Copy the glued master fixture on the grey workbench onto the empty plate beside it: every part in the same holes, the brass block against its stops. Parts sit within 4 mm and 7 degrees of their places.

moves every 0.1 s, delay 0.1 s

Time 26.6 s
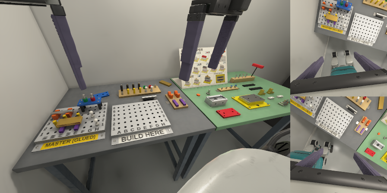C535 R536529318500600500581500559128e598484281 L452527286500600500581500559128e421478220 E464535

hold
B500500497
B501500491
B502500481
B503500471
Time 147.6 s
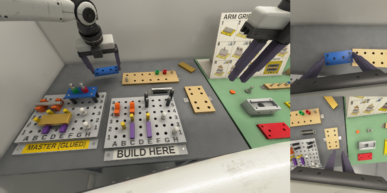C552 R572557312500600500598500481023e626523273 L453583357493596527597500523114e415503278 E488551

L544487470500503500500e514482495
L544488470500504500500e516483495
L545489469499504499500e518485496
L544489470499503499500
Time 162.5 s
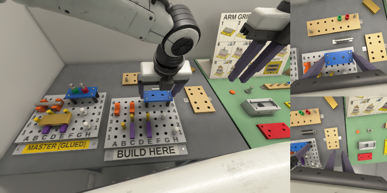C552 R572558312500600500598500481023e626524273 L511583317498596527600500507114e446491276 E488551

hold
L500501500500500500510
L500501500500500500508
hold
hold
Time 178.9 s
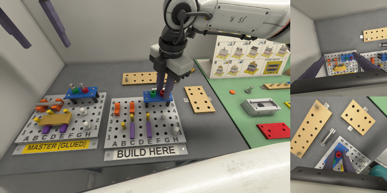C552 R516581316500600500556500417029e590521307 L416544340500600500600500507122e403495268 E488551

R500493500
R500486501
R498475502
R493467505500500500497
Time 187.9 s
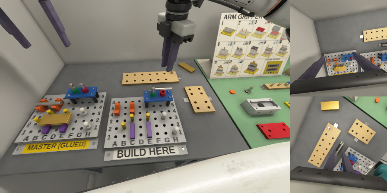C552 R522569343499600499544500410025e586517307 L416543340500600500600500507122e403495268 E488551

R522522541501504500500
R520522538501504500500
R517522532501504500500
R513521524501504499500
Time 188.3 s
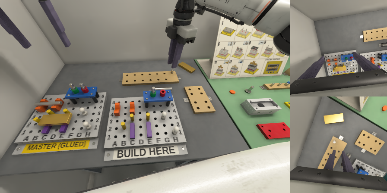C552 R532578361500600499538499407025e584522309 L416543340500600501600500507122e403495268 E488551

R509519517502504499500
R504515509
R501511504501501500500
R500507501
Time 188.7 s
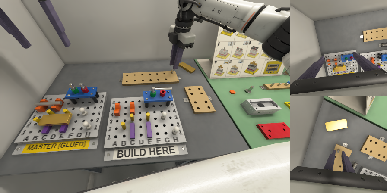C552 R536586369500600500533500406025e583525310 L416543340500600500600500507122e403495268 E488551

R500503500
hold
hold
hold
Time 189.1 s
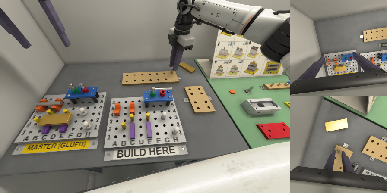C552 R537588369500600500533500406025e583526310 L416543340500600500600500507122e403495268 E488551

R500504500
R500510500
R500515500
R500517500
R500514500
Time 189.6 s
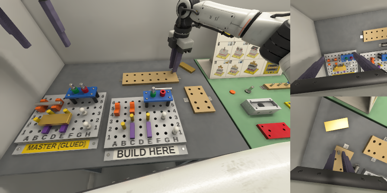C552 R537592369500600500533500405025e583528310 L416543340500600500600500507122e403495268 E488551

R500509500
hold
hold
R500500500500500500474
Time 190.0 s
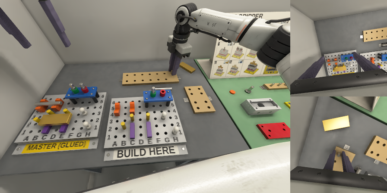C552 R537596369500600500533500405025e583530310 L416543340500600500600500507122e403495268 E488551

hold
hold
hold
R500499500
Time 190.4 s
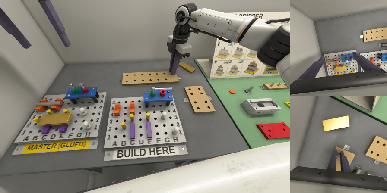C552 R537596369500600500533500405013e583530310 L416543340500600500600500507122e403495268 E488551

R500494500
R499486500
R498473497
R497462491
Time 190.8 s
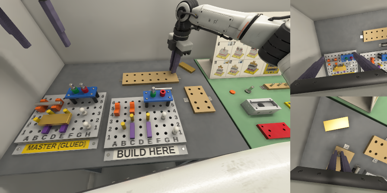C552 R536592369500600500533500405013e583529310 L416543340500600500600500507122e403495268 E488551

R493459480
R488461469e509478493
R485467461e511482492
R483474455e511488493
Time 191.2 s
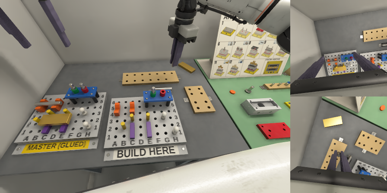C552 R532574359501600501533501406013e586520308 L416543340500600500600500507122e403495268 E488551

R482482452e509491494
R481487450
R480492450
R480496451
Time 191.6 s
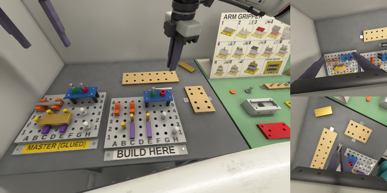C552 R524567338501600501533501406013e590516305 L416543340500600500600500507122e403495268 E488551

R483500456
R485504462
R489509472
R493512482
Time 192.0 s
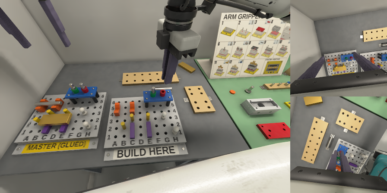C552 R517567320501600501533501406013e590514305 L416543340500600500600500507122e403495268 E488551

R496511491499500501500
R498509498
R500505500
R500502500
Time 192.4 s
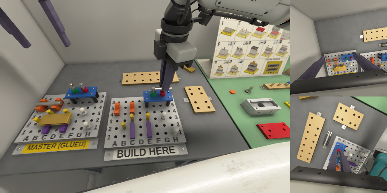C552 R516572316500600500533500406013e589516306 L416543340500600500600500507122e403495268 E488551

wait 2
R500501500
R500503500
R500504500
R500504500
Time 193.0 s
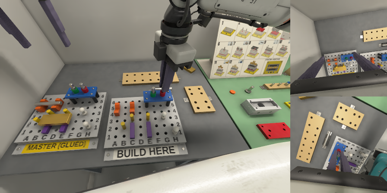C552 R516573316500600500533500406013e590516306 L416543340500600500600500507122e403495268 E488551

R500504500
R500504500
R500505500
R501505500e502499499
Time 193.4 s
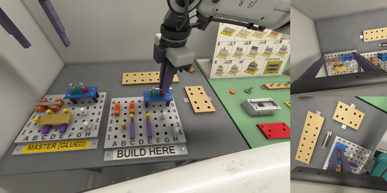C552 R516574316500600500533500406013e590517306 L416543340500600500600500507122e403495268 E488551

R501503500
R500501500
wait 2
R499501500500500500510
R499501500500500500508
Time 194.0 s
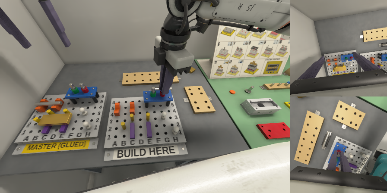C552 R516576316500600500533500406013e590517306 L416543340500600500600500507122e403495268 E488551

hold
hold
hold
hold
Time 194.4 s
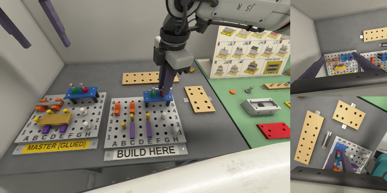C552 R516576316500600500533500406021e590517306 L416544340500600500600500507122e403495268 E488551

R500497500
R500492500
R500483501500500500505
R501475502500501500500
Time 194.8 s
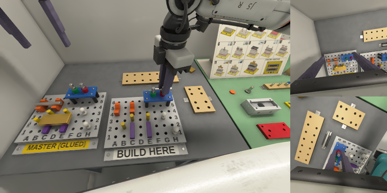C552 R516575316500600500533500406021e590517306 L416543340500600500600500507122e403495268 E488551

R502474508500504500500
R503479518500508500500
R503491529500511500500
R505507537500512500500
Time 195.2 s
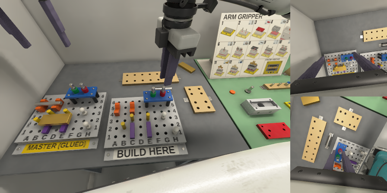C552 R517564320500600500527500404026e589513305 L416543340500600500600500507122e403495268 E488551

R505523536500512500500
R504535529501511500500
R503539519501507500500e501514503
R502538509501504500500
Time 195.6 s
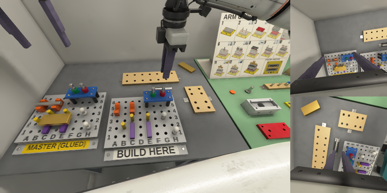C552 R519573335500600499509499400026e587517307 L416543340500600500600500507122e403495268 E488551

R501533502
R500527500
R500519500
R500512500
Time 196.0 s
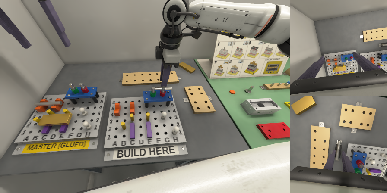C552 R519587337500600500506500400026e588523308 L416543340500600500600500507122e403495268 E488551

R500506500
hold
hold
hold
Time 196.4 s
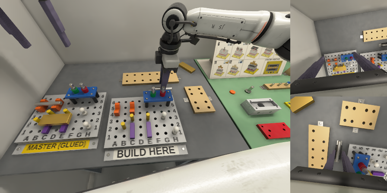C552 R519591337500600500506500400026e588524308 L416544340500600500600500507122e403495268 E488551

R500504500
R500508501
R500512502
R500513502
R500511500
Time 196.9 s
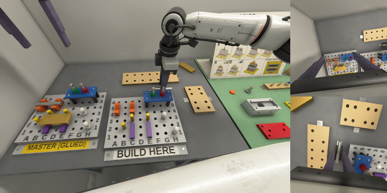C552 R519594338500600500506500400026e588526308 L416543340500600500600500507122e403495268 E488551

R500507500
hold
hold
R501501500500500500473
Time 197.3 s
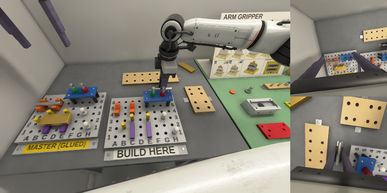C552 R519597338500600500506500400026e588527308 L416544340500600500600500507122e403495268 E488551

hold
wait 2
R500501501
hold
R500500500
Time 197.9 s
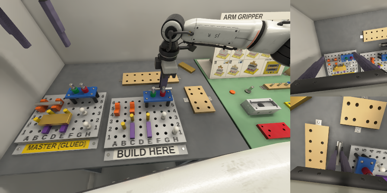C552 R519597338500600500506500400015e588527308 L416543340500600500600500507122e403495268 E488551

R500494500
R500486500
R499471500500500500500
R498459499
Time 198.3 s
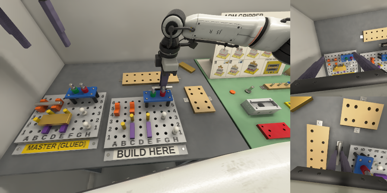C552 R519593338500600500506500400015e588526308 L416543340500600500600500507122e403495268 E488551

R492452494
R483452488e486474500
R473459480
R465469473
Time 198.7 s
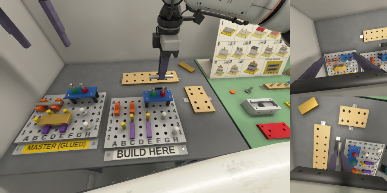C552 R514572334500600500506500400015e585517308 L416543340500600500600500507122e403495268 E488551

R460480469500499500500
R458488467
R457497466
R457504467
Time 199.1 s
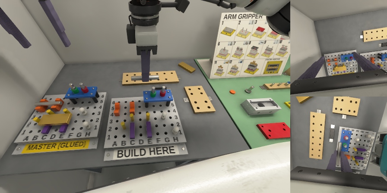C552 R496565320501600501506501400015e572510310 L416543340500600500600500507122e403495268 E488551

R460514469
R465523473
R477531482e479508502
R488536491499499501500
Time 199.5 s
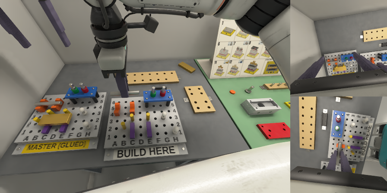C552 R480572307501600500506500400015e556510311 L416543340500600500600500507122e403495268 E488551

R496533497
R500527499
R501518500
R500511501
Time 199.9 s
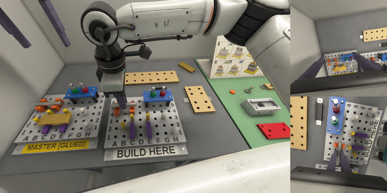C552 R478586306500600500507500400015e553516312 L416543340500600500600500507122e403495268 E488551

R500505500
R500501500
hold
hold
R500500500
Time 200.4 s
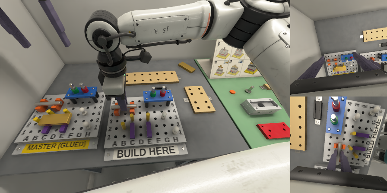C552 R478588306500600500507500400015e553518313 L416543340500600500600500507122e403495268 E488551

R500502500
R500504500
R500504500
hold
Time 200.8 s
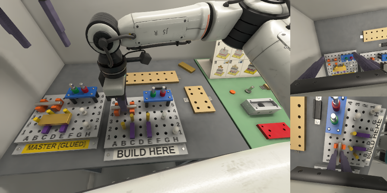C552 R478589306500600500507500400015e553518313 L416543340500600500600500507122e403495268 E488551

hold
R500501500500500500510
R500501500500500500508
hold
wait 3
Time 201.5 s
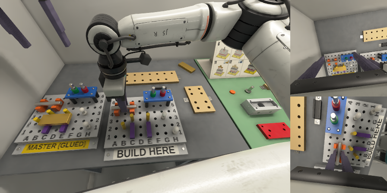C552 R478590306500600500507500400023e553518313 L416543340500600500600500507122e403495268 E488551

R500499500500500500535
R500494500
R501488501
R504478504500503500500
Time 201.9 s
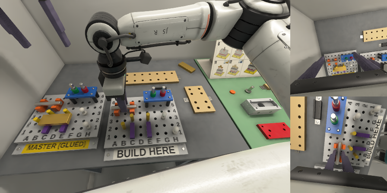C552 R478588306500600500507500400023e553518313 L416543340500600500600500507122e403495268 E488551

R510471508500507500500
R520473518500510500500
R530479527500512500500
R536485533500512500500
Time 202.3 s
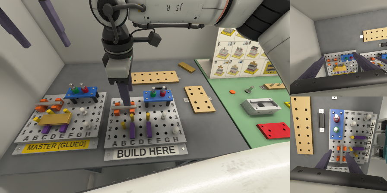C552 R485577312499600500496500400058e558513312 L416543340500600500600500507122e403495268 E488551

R538491534500512499500
R538497534500512499500
R539500535500511499500
R539502535500511500500
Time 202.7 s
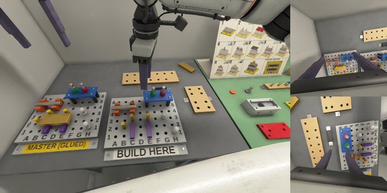C552 R501574327500600500477500403058e573513310 L416543340500600500600500507122e403495268 E488551

R539503535500511500500e524502494
R539505535500510499500
R538505535501510499500
R538507535501511499500
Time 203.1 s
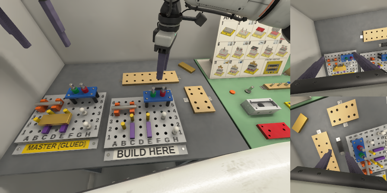C552 R519575343500600499462499408058e584515308 L416543340500600501600500507122e403495268 E488551

R539508535501511500500
R539509534500510500500
R538510535500510499500
R537511535501511499500
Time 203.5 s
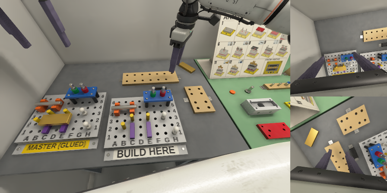C552 R536579358500600499447499415058e589519306 L416543340500600500600500507122e403495268 E488551

R537511534501511500500
R537512533501511500500
R536514533501511499500
R532514530501511499500
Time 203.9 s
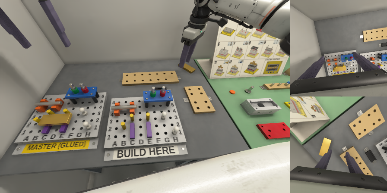C552 R552584373499600499434499425058e589522307 L416543340500600501600500507122e403495268 E488551

R526514525501511500500
R518513518501509500500
R510512511501507499500
R503510505
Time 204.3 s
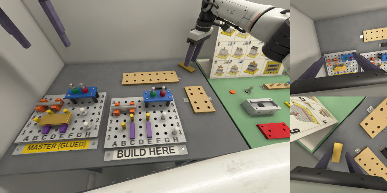C552 R563590382499600499423499436058e583526310 L416543340500600500600500507122e403495268 E488551

R500508502
R500504501
hold
R500500500
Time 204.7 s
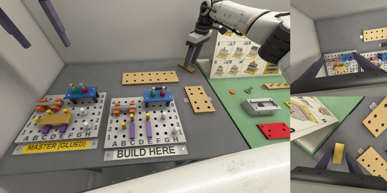C552 R563593383500600500422500437058e582527310 L416544340500600500600500507122e403495268 E488551

hold
R500501500
R500504500500501500500
R500508500
R501512500
R501514499500501500500
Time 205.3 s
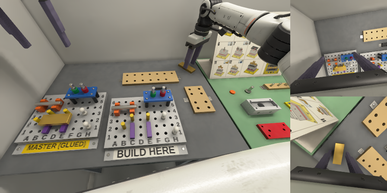C552 R563595383500600500421500438058e582528310 L416544340500600500600500507122e403495268 E488551

R501511499
R500506500
hold
hold
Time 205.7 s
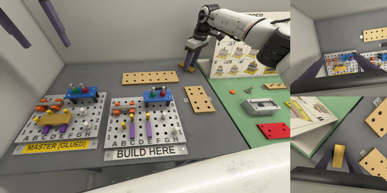C552 R564599383500600500421500439058e583530310 L416544340500600500600500507122e403495268 E488551

R500500500500500500460
R500500500500500500460
R500500500500500500460
hold
R500500500500500500460
R500500500500500500490
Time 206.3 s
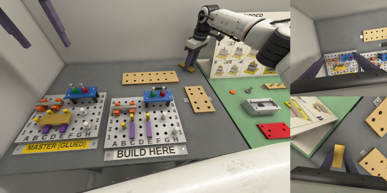C552 R564599383500600500421500439040e583530310 L416544340500600500600500507122e403495268 E488551

R500499500500500500490
R500494500500500500490
R499487499500499500500
R496474496501496500500
R492464490501493500500
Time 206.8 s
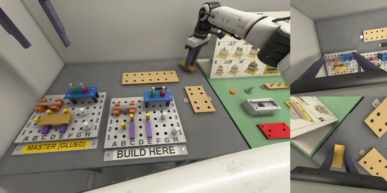C552 R563596382500600500422500438040e583529310 L416544339500600500600500507122e403495267 E488551

R485460479500491501500
R478464469499490501500e519480489
R474470463500489500500
R472475460499488500500
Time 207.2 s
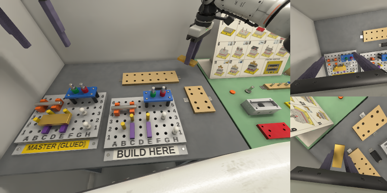C552 R556581372500600501431501427040e590521307 L416543339500600500600500507122e403495268 E488551

R471479459499488501500
R470482458499489501500
R470484457499489501500
R469486457499490501500
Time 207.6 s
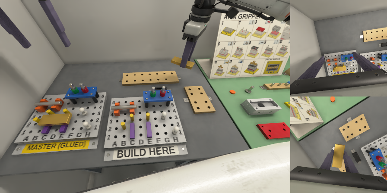C552 R543572354500600501445501416040e596517302 L416543339500600500600500507122e403495268 E488551

R469488457499490500500
R468489456499489500500e495490500
R468490456499489501500e493490501
R468492456499489501500e490492503
